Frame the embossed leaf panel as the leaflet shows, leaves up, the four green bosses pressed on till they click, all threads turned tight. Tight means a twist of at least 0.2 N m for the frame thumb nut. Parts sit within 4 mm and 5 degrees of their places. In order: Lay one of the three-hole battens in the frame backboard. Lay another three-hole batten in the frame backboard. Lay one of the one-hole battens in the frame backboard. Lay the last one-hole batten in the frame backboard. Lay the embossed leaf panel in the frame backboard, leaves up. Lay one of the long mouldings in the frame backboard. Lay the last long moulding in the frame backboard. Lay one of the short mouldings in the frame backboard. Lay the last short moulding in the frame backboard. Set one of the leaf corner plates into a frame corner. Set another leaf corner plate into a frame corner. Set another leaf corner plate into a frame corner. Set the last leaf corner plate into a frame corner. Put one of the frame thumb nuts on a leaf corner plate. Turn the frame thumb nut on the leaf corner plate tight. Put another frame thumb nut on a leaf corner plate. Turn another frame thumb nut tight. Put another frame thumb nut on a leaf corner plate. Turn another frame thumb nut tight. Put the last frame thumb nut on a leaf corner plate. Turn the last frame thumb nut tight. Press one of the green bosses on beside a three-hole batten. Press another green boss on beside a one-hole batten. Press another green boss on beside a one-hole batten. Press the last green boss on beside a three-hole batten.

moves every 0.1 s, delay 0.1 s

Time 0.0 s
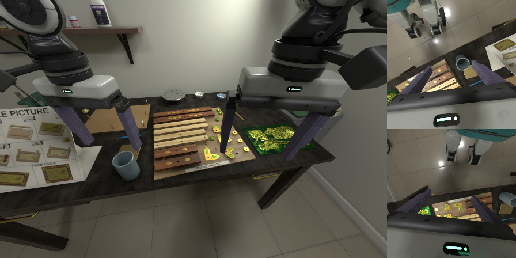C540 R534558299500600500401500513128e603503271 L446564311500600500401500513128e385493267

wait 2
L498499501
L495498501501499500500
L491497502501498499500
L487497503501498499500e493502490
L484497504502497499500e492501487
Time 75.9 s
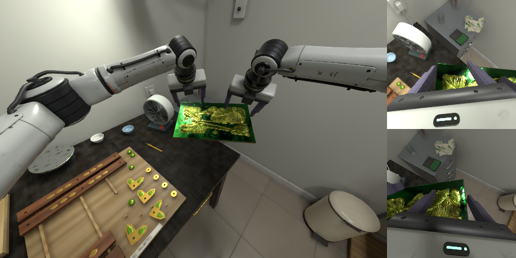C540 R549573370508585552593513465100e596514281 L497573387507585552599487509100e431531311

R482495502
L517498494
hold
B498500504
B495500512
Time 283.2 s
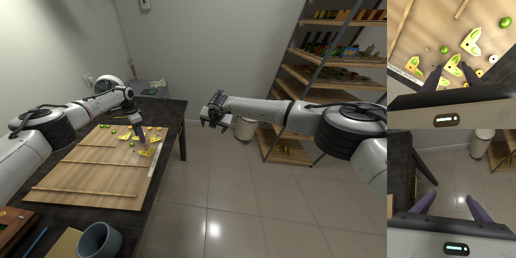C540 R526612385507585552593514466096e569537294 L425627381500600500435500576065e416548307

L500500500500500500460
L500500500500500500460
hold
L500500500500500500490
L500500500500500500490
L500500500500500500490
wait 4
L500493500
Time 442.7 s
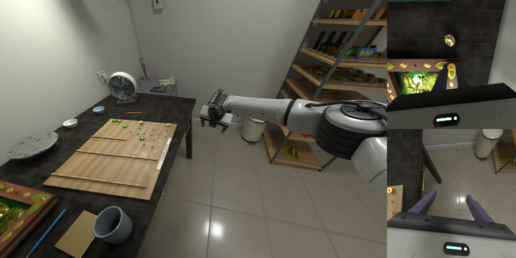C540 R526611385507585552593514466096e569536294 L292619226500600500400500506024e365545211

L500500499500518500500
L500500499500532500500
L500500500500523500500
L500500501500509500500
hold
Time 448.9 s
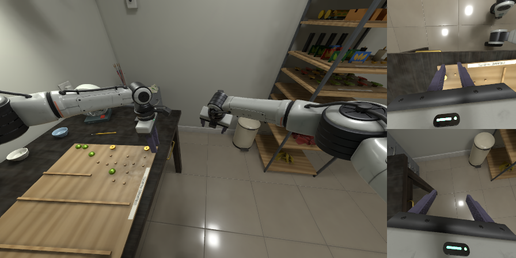C540 R526612385507585552593514466096e569537294 L456613351500600500501500400039e400536301

B568499481
B567499482
B564499482
B560499483
B556499484
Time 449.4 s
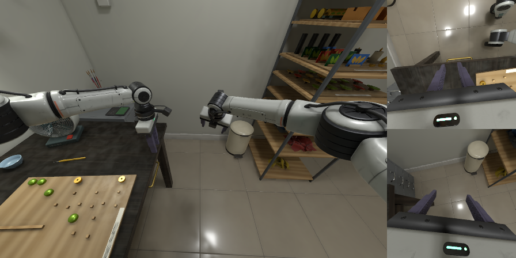C540 R526612385507585552593514466096e568537291 L456613351500600500501500400039e399536297

B550499486
B544499488
B536500490
B528500492
B520500494
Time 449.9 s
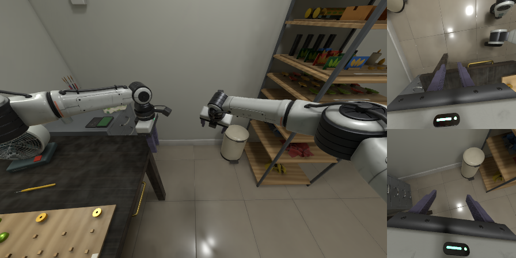C540 R526612384507585552593514466096e569537294 L456613351500600500501500400039e400536301

B512500496
hold
hold
hold
hold
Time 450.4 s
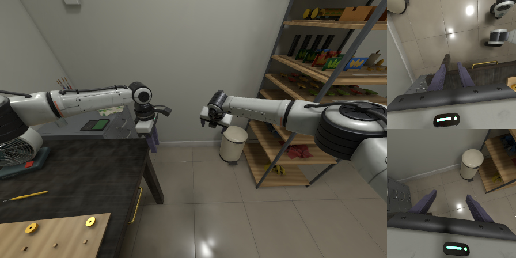C540 R526612385507585552593514466096e569537295 L456613351500600500501500400039e400536302

hold
hold
hold
B500500504
B500500514
B499500525
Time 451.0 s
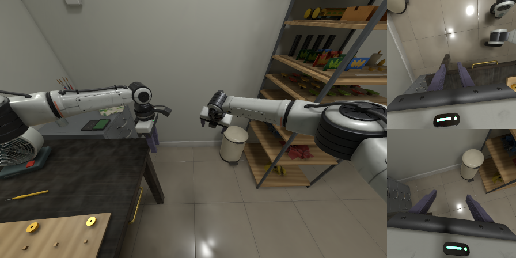C540 R526612385507585552593514466096e569537294 L455613351500600500501500400039e400536301

R498500500 L499500500 B499500536
B499500546
L499500500 B500500554
R499500500 B500500561
B499500567
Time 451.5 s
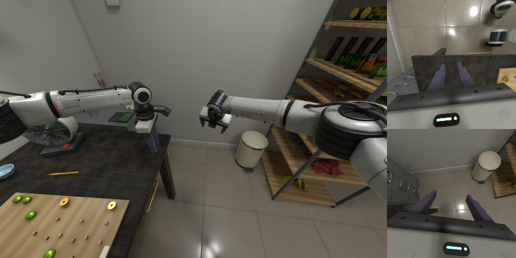C540 R525612385507585552593514466096e568537294 L455613351500600500501500400039e400536301

L499500499 B499500572
B499500575
B499500576
B499500576
B499500573
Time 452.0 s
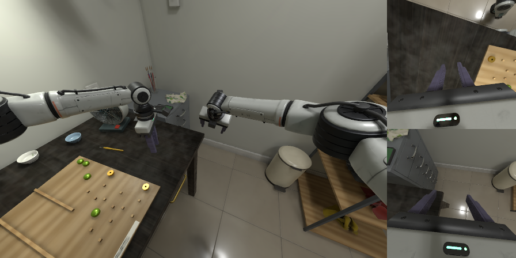C540 R525612385507585552593514466096e568537294 L455613351500600500501500400039e400536301

B499500569
B499500564
B499500557
B499500548
R501500500 L501500500 B499500539
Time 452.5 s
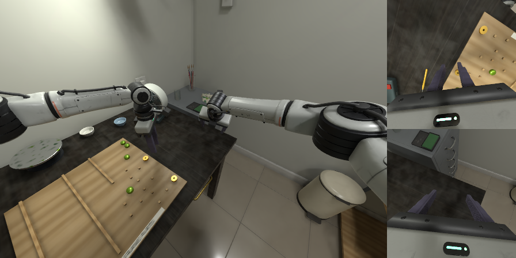C540 R525612385507585552593513465096e570537293 L455613351500600500501500400039e402536303

B500500529
R501500500 L501500500 B500500518
R502500500 L502500501
hold
hold
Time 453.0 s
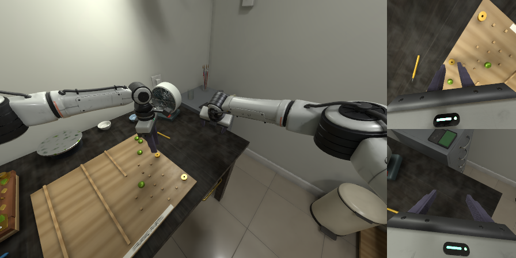C540 R526612385507585552593514465096e569537294 L456613351500600500501500400039e400536301

hold
hold
R500500500 L499512499500507500500
L499524499500514500500
L498526499500513500500
L499522500500509500500
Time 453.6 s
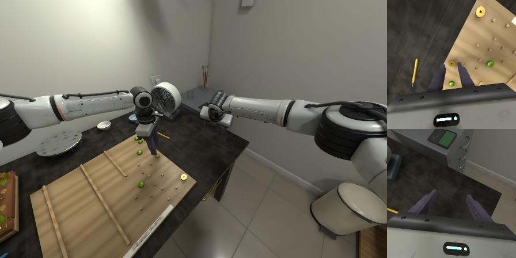C540 R526612385507585552593514466096e569537294 L455620351500600500488500401039e401540301

L500518500
L500515500
L500509500
hold
hold
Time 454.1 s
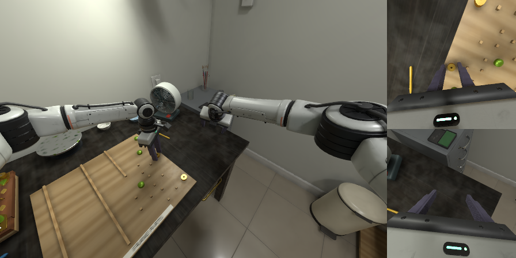C540 R526612385507585552593514466096e569537294 L455628351500600500482500402039e401543302

L500499500500500500462
hold
hold
hold
hold
hold
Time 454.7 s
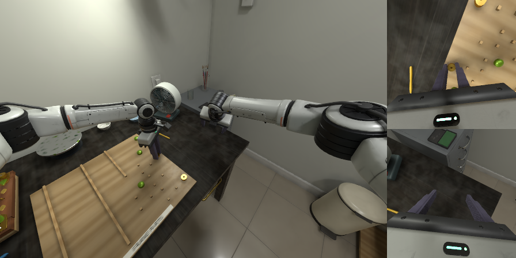C540 R526612385507585552593514466096e569537294 L455628351500600500483500402024e401543302

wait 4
L500500499
hold
hold
hold
L500492500
L499483500
L497472498e493484497
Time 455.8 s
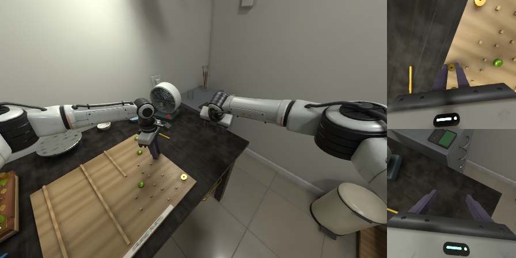C540 R526612385507585552593514466096e569537294 L455626350500600500483500402024e401542301

L491466493500499500500
L476472481500494500500
L460485469499488500500
L452494464499485500500
L450499463499483500500
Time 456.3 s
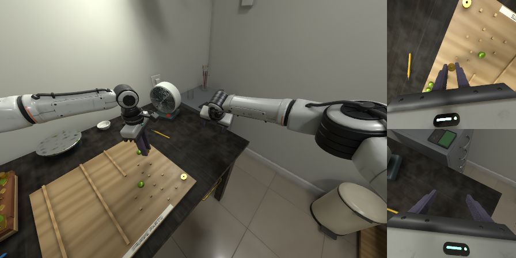C540 R526611385507585552593514466096e569536294 L442612341500600501495501400024e384535288

L450501462499481500500
L450501461499480500500
L450501462499479500500
L450501462499478501500
L450501462499477501500
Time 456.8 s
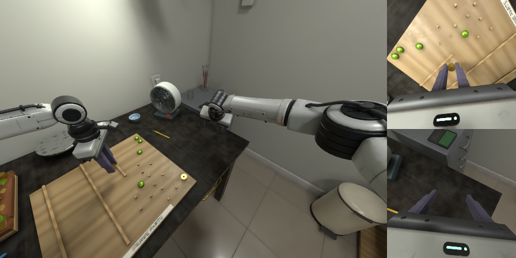C540 R526611385507585552593514466096e569536294 L414612320501600501532500405024e365537258

L451501462499477500500
L451501462499478500500
L450500463499478501500
L450500463499479501500e503505443
L451500462500480500500e507505445
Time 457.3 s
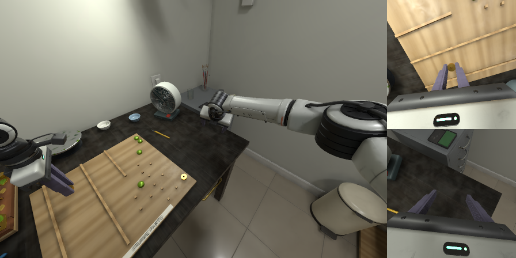C540 R526611385507585552593514466096e569536294 L389612301500600500566500425024e361538231

L451501462500480500500e511505451
L450501462499481501500
L452501464499484501500
L454501465499486501500
L462499472500490501500
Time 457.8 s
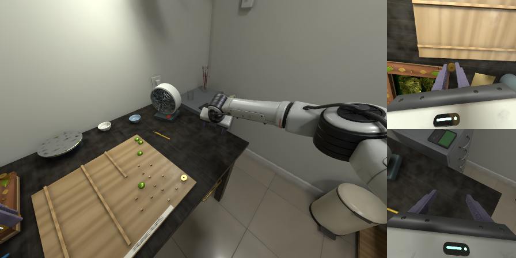C540 R526614385507585552593514466096e569537295 L362615280501600500589499454024e367543205

L472499479500495501500e507503485
L485500488
L495500497499499500500
hold
L500500500500500500500
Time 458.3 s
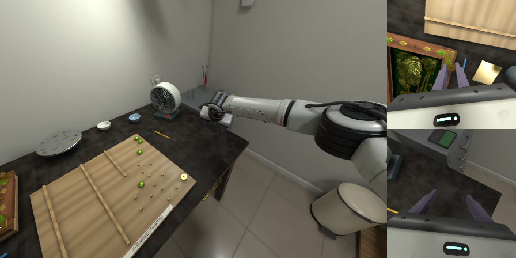C540 R526612385507585552593514466096e569536294 L349613270500600500593500463024e370542198

hold
hold
hold
hold
L504500509
L507500518
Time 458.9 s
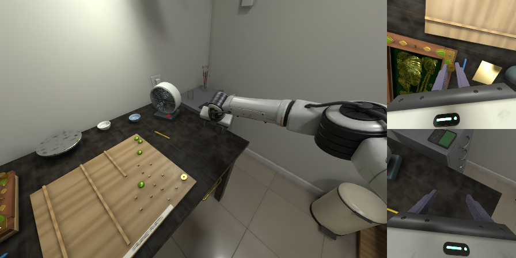C540 R526612385507585552593514466096e569536294 L349613270500600500593500463024e370542198

L506502518
L504504512
L502505506
L501505503
L500506501
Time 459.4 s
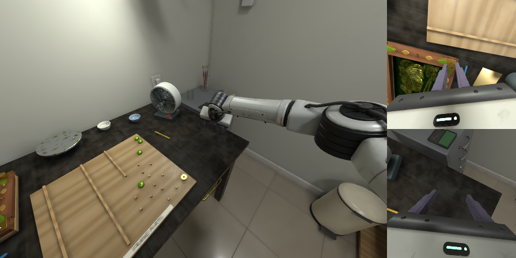C540 R526612385507585552593514466096e569536294 L351615277500600500593500463024e367541204

L500506500
L500504500
L500503500
L500502500
hold
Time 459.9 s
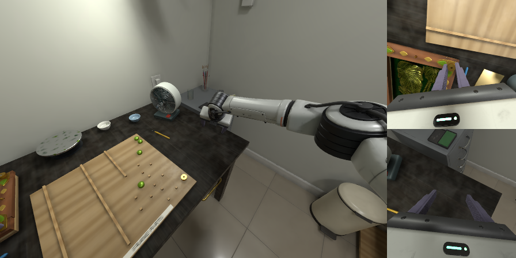C540 R526612385507585552593514466096e569536294 L352617277500600500593500463024e367541204

hold
L500503500
L500505500500504500500
L500503500500522500500e500501500
L500502500500542500500
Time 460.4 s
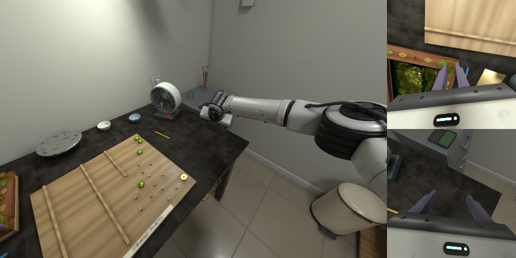C540 R526612385507585552593514466096e569536294 L351618277500600500587500450024e367541205

L501501500500551500500e500499500
L501501500500552500500
L500501499500551500500e500498500
L500501499500551500500
L500501499500550500500e500499500
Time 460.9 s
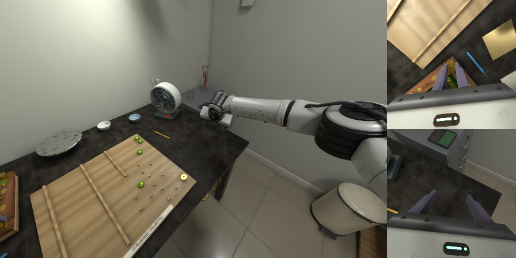C540 R526612385507585552593514466096e569536294 L352618277500600500507500400024e367540204

L500501499500550500500
L500501499500550500500e501500498
L500501499500550500500
L500501499500550500500e500498500
L500501499500550500500
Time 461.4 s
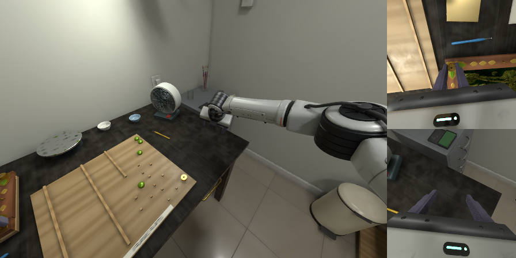C540 R526612385507585552593514466096e569537294 L352619277500600500428500430024e367540204

L500501499500550500500e500501501
L500501500500550500500
L500501500500550500500
L500501500500550500500e500498500
L500501500500550500500
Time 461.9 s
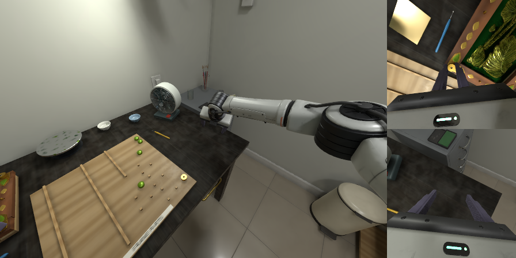C540 R526612385507585552593514466096e569537294 L351619277500600500402500519024e367538204

L500501500500550500500e500501501
L500501500500550500500
L500500500500550500500
L500500500500550500500e500499501
L500500500500550500500
